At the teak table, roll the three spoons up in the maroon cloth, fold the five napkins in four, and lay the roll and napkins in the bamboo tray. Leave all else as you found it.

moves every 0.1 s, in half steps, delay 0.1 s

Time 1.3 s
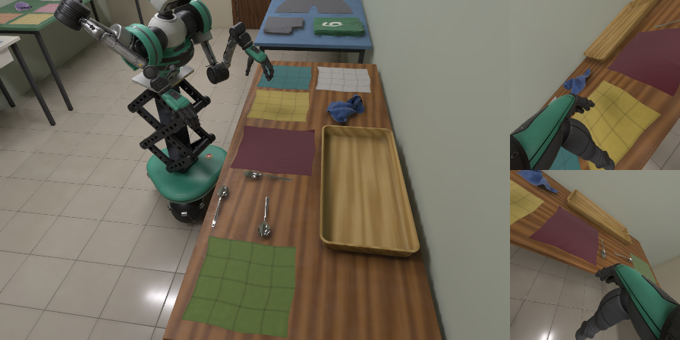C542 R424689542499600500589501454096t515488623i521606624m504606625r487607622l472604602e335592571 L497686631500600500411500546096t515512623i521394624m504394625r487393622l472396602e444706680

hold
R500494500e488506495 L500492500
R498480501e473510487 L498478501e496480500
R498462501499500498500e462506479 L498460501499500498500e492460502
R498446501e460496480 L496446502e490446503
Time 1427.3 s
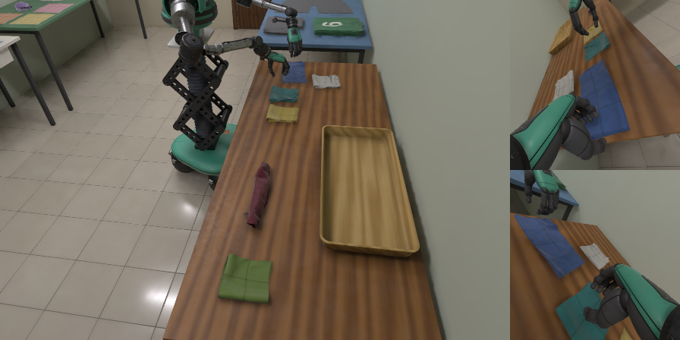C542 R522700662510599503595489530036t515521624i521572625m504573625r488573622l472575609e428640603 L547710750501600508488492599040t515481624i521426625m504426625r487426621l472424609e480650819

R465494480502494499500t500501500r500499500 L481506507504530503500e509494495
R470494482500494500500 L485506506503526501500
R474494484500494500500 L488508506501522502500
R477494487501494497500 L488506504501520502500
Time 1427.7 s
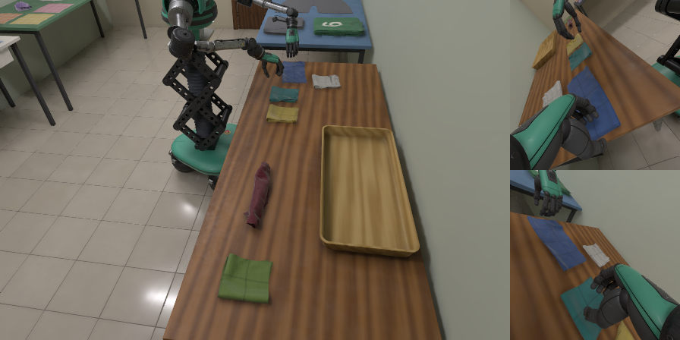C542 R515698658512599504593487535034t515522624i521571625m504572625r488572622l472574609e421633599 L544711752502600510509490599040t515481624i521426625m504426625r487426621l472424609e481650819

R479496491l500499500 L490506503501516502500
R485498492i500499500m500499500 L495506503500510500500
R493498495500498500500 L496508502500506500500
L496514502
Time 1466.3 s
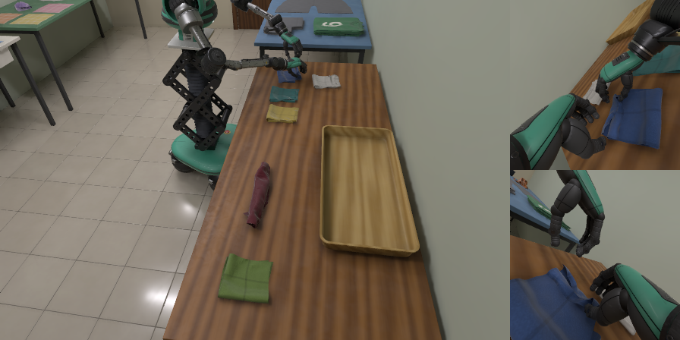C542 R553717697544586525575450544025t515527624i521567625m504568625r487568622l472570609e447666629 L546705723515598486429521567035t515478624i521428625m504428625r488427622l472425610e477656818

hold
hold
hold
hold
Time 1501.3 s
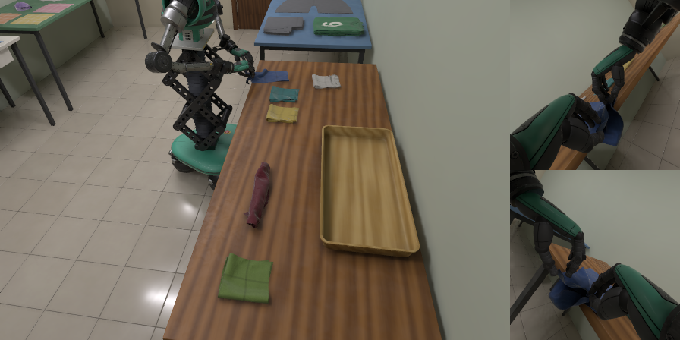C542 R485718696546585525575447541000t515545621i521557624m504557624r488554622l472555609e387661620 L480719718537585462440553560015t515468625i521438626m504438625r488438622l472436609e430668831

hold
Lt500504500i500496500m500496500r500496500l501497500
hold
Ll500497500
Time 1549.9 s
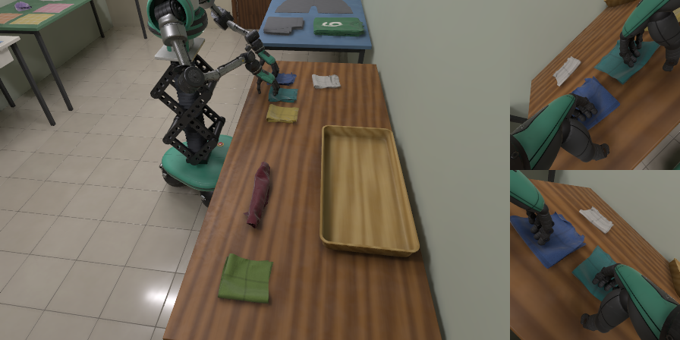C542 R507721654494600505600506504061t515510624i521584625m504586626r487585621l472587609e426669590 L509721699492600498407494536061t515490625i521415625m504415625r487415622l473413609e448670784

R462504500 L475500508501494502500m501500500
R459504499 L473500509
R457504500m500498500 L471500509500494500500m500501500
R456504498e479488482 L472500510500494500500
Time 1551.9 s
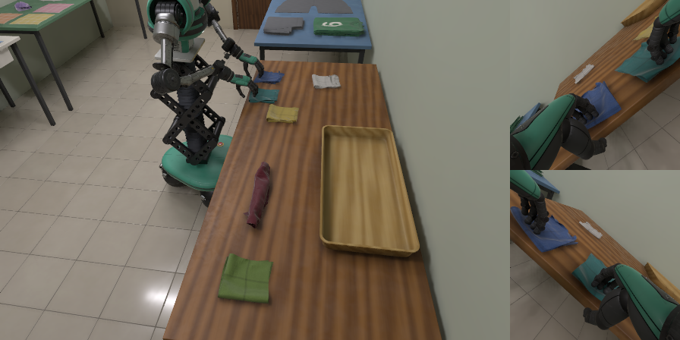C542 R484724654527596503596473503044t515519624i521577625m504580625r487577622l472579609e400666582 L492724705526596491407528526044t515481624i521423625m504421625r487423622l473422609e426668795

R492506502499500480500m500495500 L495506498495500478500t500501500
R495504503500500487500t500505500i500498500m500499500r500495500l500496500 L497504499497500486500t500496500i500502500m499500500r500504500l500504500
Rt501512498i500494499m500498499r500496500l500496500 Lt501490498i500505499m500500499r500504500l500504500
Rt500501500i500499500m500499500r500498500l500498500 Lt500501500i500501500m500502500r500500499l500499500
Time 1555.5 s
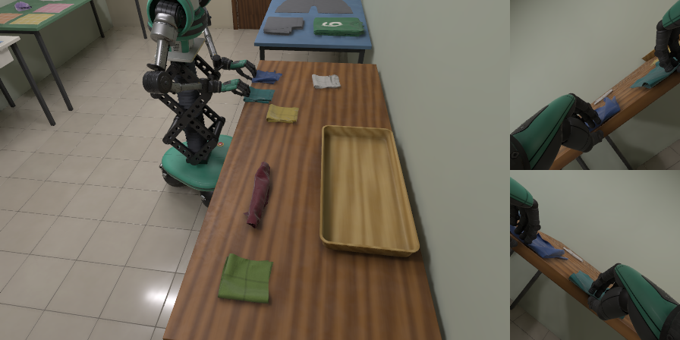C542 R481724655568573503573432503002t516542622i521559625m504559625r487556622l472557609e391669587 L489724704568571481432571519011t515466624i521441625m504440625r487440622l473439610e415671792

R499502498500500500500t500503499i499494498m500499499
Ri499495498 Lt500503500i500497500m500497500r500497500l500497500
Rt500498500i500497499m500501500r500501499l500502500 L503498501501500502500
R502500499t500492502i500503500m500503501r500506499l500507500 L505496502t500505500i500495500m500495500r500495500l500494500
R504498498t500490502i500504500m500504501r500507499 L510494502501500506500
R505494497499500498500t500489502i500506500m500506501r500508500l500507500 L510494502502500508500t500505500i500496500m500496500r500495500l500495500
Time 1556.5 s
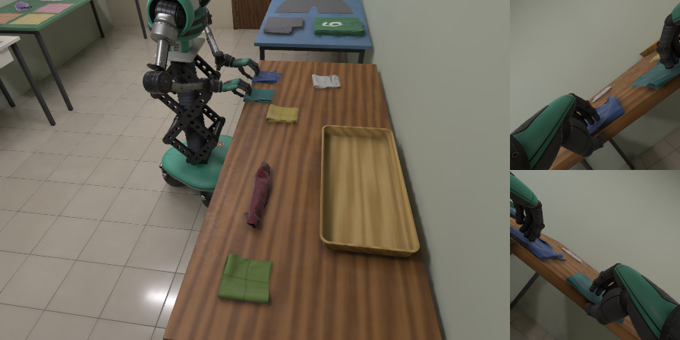C542 R482723654569572503572431503022t515528625i521565625m504565625r487566621l472567609e391669587 L491723705562576483426564521027t515474624i521432625m504432625r487431622l473429610e416670793

R502498499500500504500 L504500500504500512500
R502500499499500512500 L504500498504500516500
R504504498499500516500 L504502498505500518500
R504504500499500521500 L502504499506500520500e517496502
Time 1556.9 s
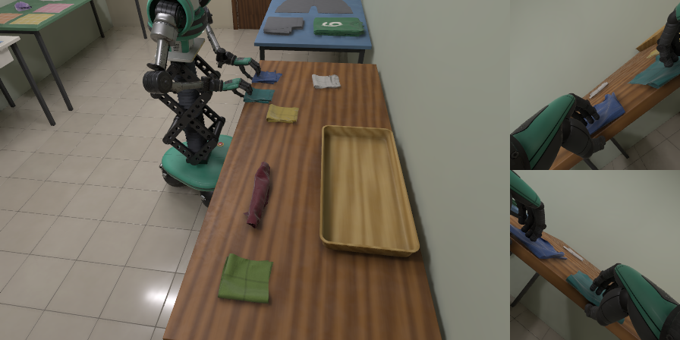C542 R482723654565576503576435503025t515527625i521567625m504567625r487567622l472569609e391669586 L492723705555582485421557522032t515477624i521430625m504430625r487429622l473427610e417669794

R504504500499500523500 L504506500506500520500
R503502501500500522500 L504504500504500516500
R503504501499500516500 L502504499504500512500
R501502502499500512500 L499502498504500507500
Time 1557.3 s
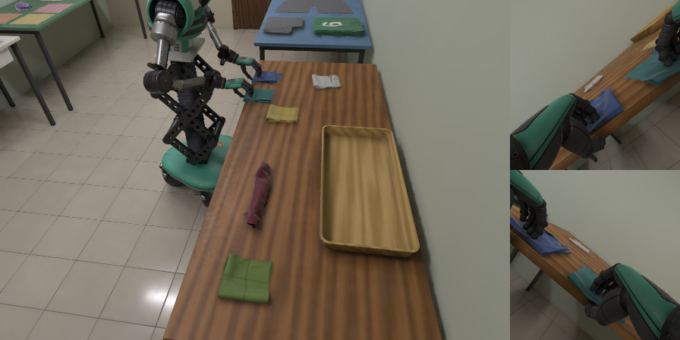C542 R483724654553585503585447503025t515527625i521567625m504567625r487567622l472569609e392668585 L492724705544589487415546524032t515477624i521430625m504430625r487429622l473427610e420669794

R498502501 L496502500
R496502500m500499500 L494502501
R494504501 L490502503
R492504502m500498500 L488502502
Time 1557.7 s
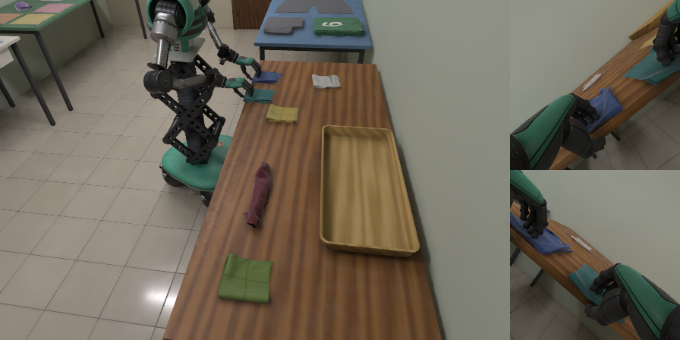C542 R482724654550586502586450504026t515527625i521567625m504569625r487567622l472569609e393668585 L492724705543590489414544524033t515477624i521430625m504428625r487429622l473427610e420669794

R489502501m500497500 L485502501
R489502501 L485502501
R491504500m500496499 L486502503m500502500
R492504502m500496499 L488502502
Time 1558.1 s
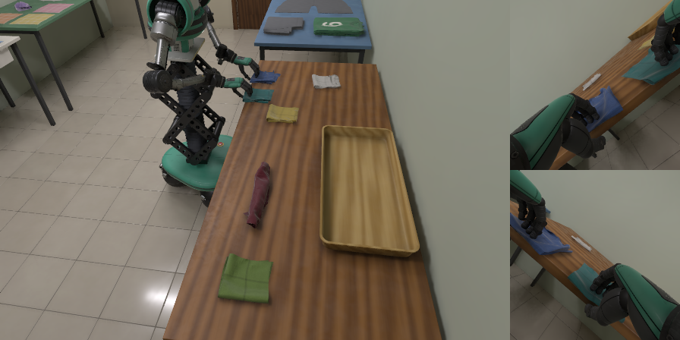C542 R481724655550586502586450504026t515527625i521567625m504569626r487567622l472569609e392667585 L489724705543590489414544524033t515477624i521430625m504428625r487429622l473427610e419668795

L490502503m500503500
R494504501m500495499 L494502501
Lm500504499
Rm501495498
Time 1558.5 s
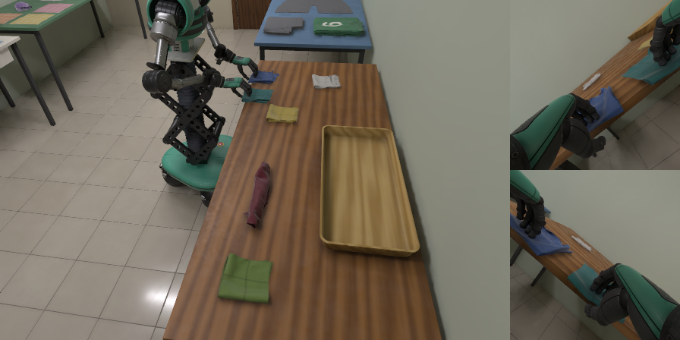C542 R480724655550586502586450504026t515527625i521567625m504569626r487567622l472569609e391667585 L487724706543590489414544524033t515477624i521430625m504428626r487429622l473427610e418668795

Rm501494498
Lm501504499
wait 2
L500500500
hold
L500498500
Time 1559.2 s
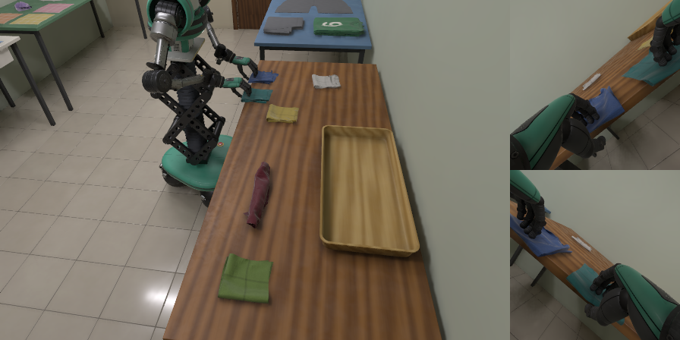C542 R480724655550586502586450504025t515527625i521567625m504567625r487567622l472569609e391667585 L487724706543590489414544524032t515477624i521430625m505430625r487429622l473427610e418668795

hold
Rm500495499 Lm499502500
L503498501498502501500m499501500
L504498500498504501500m499500500
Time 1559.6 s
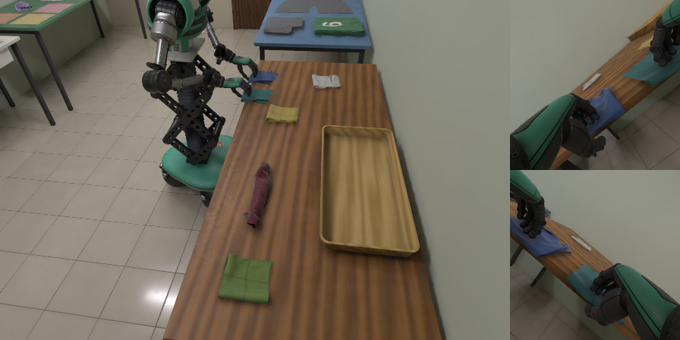C542 R480724655550586502586449504025t515527625i521567625m504567625r487567622l472569609e391667585 L487724706542590489414544525031t515477624i521430625m504432625r487429622l473427610e418668795

Rm499496499 L508500498500506500500
L510500497500508500500m500499500
L511500499500508500500m500498501
R499504498m500496500 L509500500500508500500
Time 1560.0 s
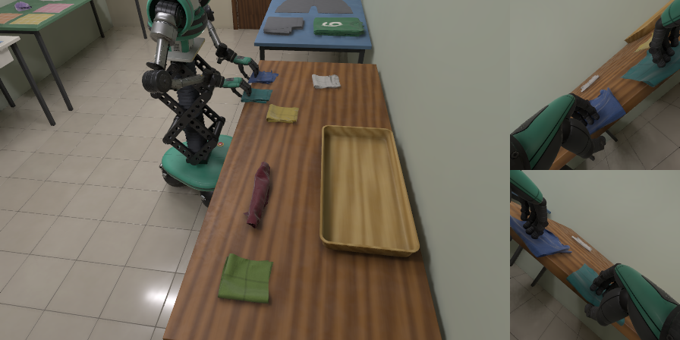C542 R480724655550586502586449504025t515527625i521567625m503567625r487567622l472569609e391667585 L488724705542590486415544528031t515477624i521430625m504432625r487429622l473427610e419667796

L509500500500508500500
L508500498500508500500m500499500
L510500497500508500500m501499500
Rm501497499 Lm501499500
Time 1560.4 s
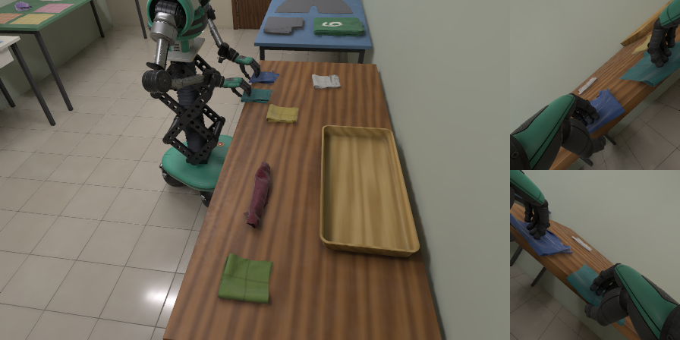C542 R480724655550586502586449504025t515527625i521567625m503566626r487567622l472569609e391667585 L490724705541590484416544533032t515477624i521430625m504430625r487429622l473427610e421665797

L504498500500504500500
hold
hold
L502500499
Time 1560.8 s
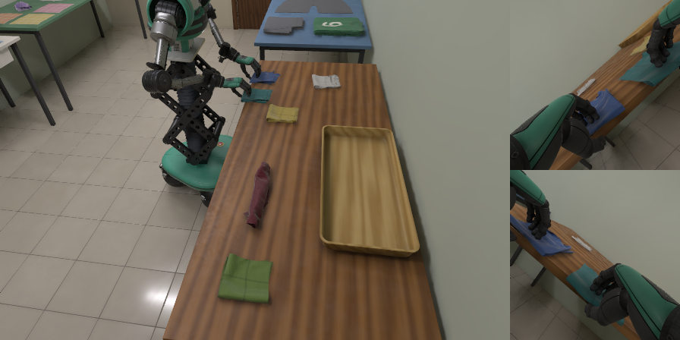C542 R480724655550586502586449504025t515527625i521567625m504566625r487567622l472569609e391667585 L491724705540590483417544535032t515477624i521430625m505429625r487429622l473427610e422665798

Rm500498499
hold
L500498500501500502500
Rm500498500 L498494501502500504500
L496490502504498507500t501498500m499501500r500503500l500503500
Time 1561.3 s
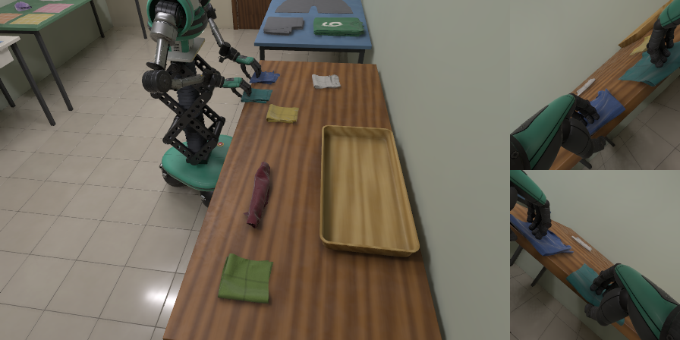C542 R480724655550586502586450504025t515527625i521567625m504567625r487567622l472569609e391667585 L491724705540590483417543535032t515477624i521430625m505429625r487429622l473427610e422665798

L495484503504498512500t501494499i500503499m500502499r500506500l500505500
L495480503506498515500t500499500i500500501m500501500r500502500l500502500
R500504500 L497480504507498517500t500496500i500502500m500501500r500503500l500504500
L500478504507498517500t500501500i500498500m500499500r500497500l500498500
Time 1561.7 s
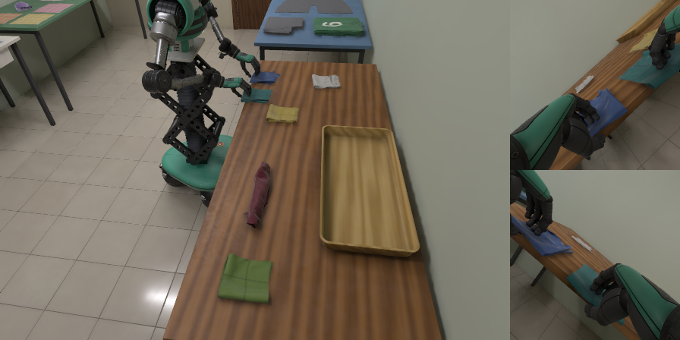C542 R480724655550586502586450504025t515527625i521567625m504567625r487567622l472569609e391667585 L490721706532594487413535535028t515474624i521431625m504431625r487433622l473431610e424663799

L508476507506498515500t500502500i500501500m499500500
L516474510507496514500t500502500
L524474512507496514500m500501500
L529476512505496513500t500499500m501500500r500501500
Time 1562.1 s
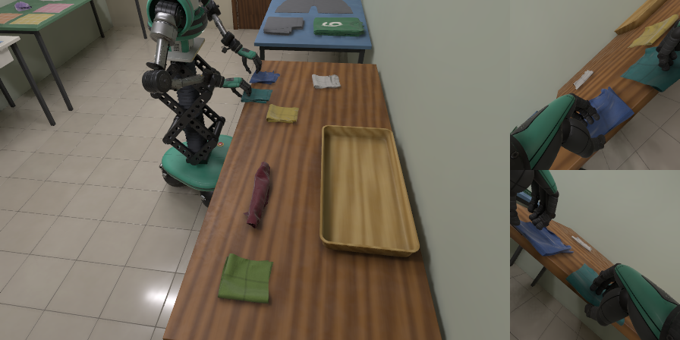C542 R480724655550586502586450504025t515527625i521567625m504567625r487567622l472569609e391667585 L491716707523597492409524535029t515475624i521431626m503431625r487431622l473429610e429662800

L533480512504498512500t500500501m500501500r500501500
L537486510503498510500m500501500
L540494508503498510500
L547500507503496510500i500501500
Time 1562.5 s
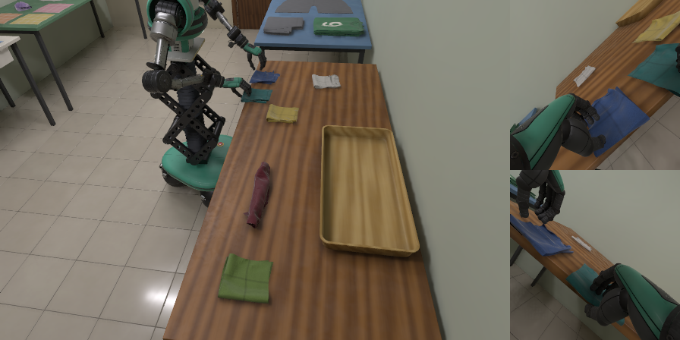C542 R480724655550586502586450504025t515527625i521567625m504567625r487567622l472569609e391667585 L498713710515599494407516534029t515475625i521431626m504432625r487431622l473429610e434660800

L553502506504496507500
Rm499498500 L556504504503496505500
L558504503501498506500e535506481
L558504503501498506500t500499499l500501500e536504483
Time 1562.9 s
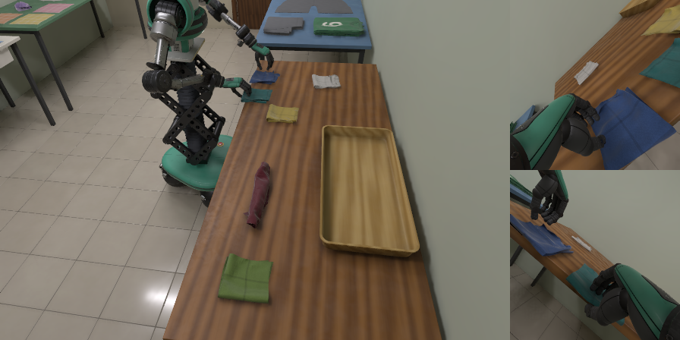C542 R480724655550586502586450504025t515527625i521567625m504567625r487567622l472569609e391667585 L508714711510599497406510532028t515475625i521432626m504432625r487431622l473429610e440662797

L554504504503498505500e531504482
Rm501498500 L544504502502498504500
L532502501
L518502500501500502500
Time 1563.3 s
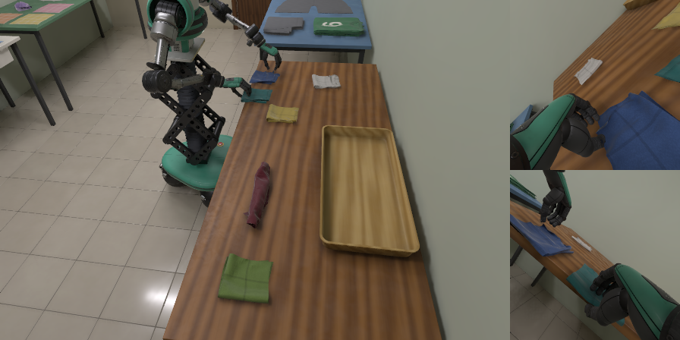C542 R480724655550586502586450504025t515527625i521567625m504567625r487567622l472569609e391667585 L518715712506600498405506531027t515474624i521432626m504432625r487431622l472430610e446662794

hold
hold
hold
Rm500499500 L500506500500498500500i500501500r500501500l500501500
L502510499501498502500t500495499i500504499m500501500r500502500
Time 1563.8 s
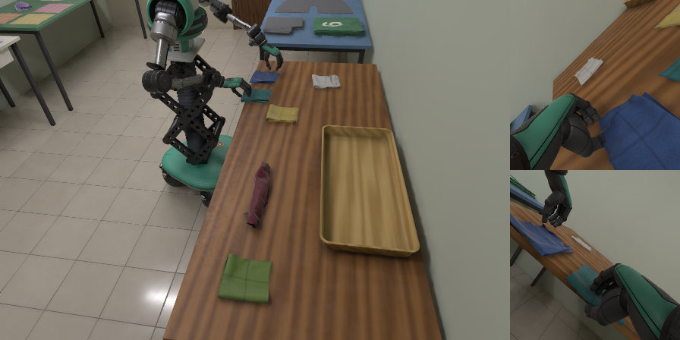C542 R480724655550586502586450504025t515527625i521567625m504567625r487567622l472569609e391667585 L519715712505600498405506531027t515474624i521432626m504432625r487431622l472430610e447663792

L502514499502498504500t500500501i500501500m500500501
L502512499500498504500t500496500i500503500m500501500l500501500
L500514500500496504500t500501501i500499500m500502500
Rm500499501 L500514500t500497499i500502499r500501500l500501500
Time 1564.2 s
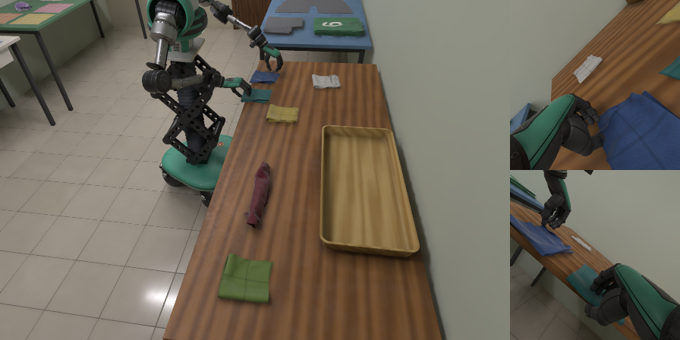C542 R480724655550586502586450504025t515527625i521567625m504567625r487567622l472569609e391667585 L519717712503600499404504529024t515472624i521434625m504432626r487433622l472431610e447664791

L500514500502498504500t500501500i500499500
L500512500502498504500
Rm500499500
hold
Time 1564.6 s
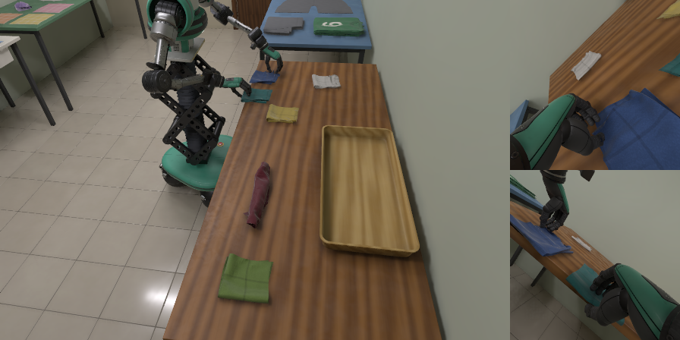C542 R480724655550586502586450504025t515527625i521567625m504567626r487567622l472569609e391667585 L519720712501600500404501528022t515471624i521435625m504434625r487434622l472432610e448665790

L502500499
Lt500499500i500501500r500502500l500503500
Lt500495499i500503500m500502500
Lt500499500i501500500m500501500
Lt500496499i500502499m500502499
Lt500500501i500501500m500501500
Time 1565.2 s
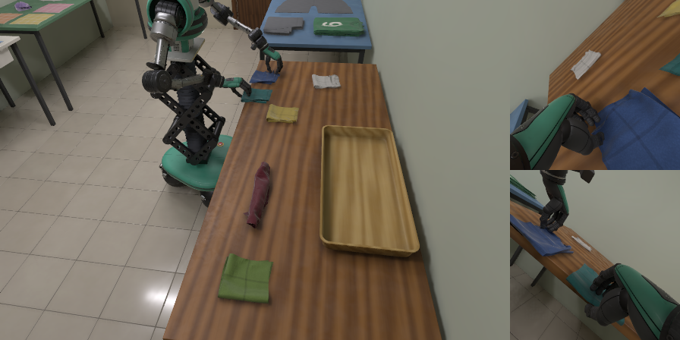C542 R480724655550586502586450504025t515527625i521567625m504567625r487567622l472569609e391667585 L519720712501600500404501527019t515469624i521436625m504435625r487436622l472434610e448665790

Lt500499500i500502500
Lt500496499i500503500m500501500
Lt500501500i500500501m500501500
Lt500501500i500499500m500500501r500502500l500502500
Lt500498500i500501500m500501500
Rm501500500 Lt500500501m500502500r500502500
Lt500499500m500501500
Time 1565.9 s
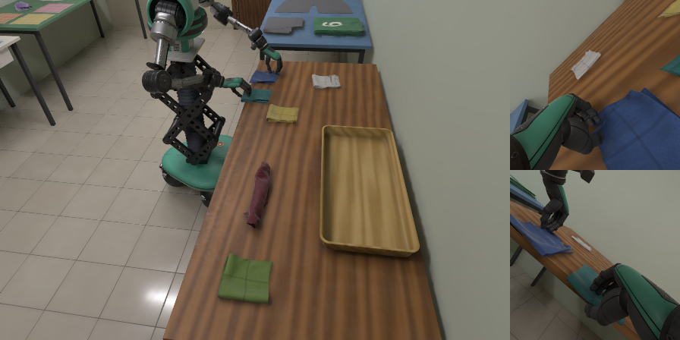C542 R480724655550586502586450504025t515527625i521567625m504567625r487567622l472569609e391667585 L519720712501600500404501527015t515467624i521438625m504437625r487438622l472436610e448665790

Lt500495499i500504499m500502499
Rm500499500 Lt500501500i500500501m500501500
Lt500501500i500499500r500502500l500502500
Lt500497500i500501500m500501500
Lt500501500i500501499m500499500r500502500
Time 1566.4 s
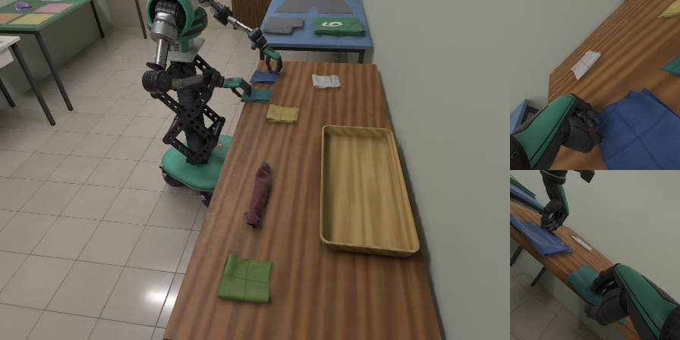C542 R480724655550586502586450504025t515527625i521567625m504567625r487567622l472569609e391667585 L519720712501600500404501527012t515467624i521440625m504439625r487439622l472437610e448665790

Lt500497499i500504499m500501499
Lt500501500i500501500m500502500
Rm499499500 Lt500498500m500501500
Lt500495499i500501500m500501500
hold
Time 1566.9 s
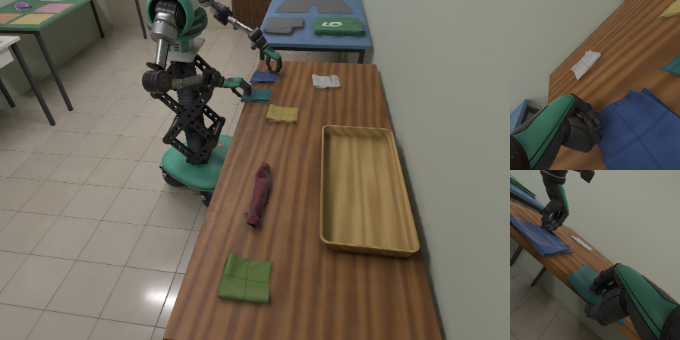C542 R480724655550586502586450504025t515527625i521567625m504567625r487567622l472569609e391667585 L519720712501600500404501527008t515464624i521442625m504440625r487441622l472438610e448665790

Lt500500501i500501500m500503500r500502500l500503500
Lt500501500m500501500r500505500l500505500
Lt500498500i500502500m500501500r500505500l500505500
Lt501495499m500501500r500505500l501504499
